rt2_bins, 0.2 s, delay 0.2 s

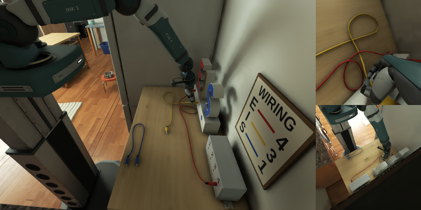R 657 205 35, 36 -50 -79, 1 85 -53, 0, tips 19 35 106, 19 52 108, 7 43 70. Base. Camera 503 -454 541, -5 78 -62, 100 5 -3

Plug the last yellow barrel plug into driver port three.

0 129 128 128 128 128 128 255 128 129 127 129 127 127 128 128 127 128 128 128
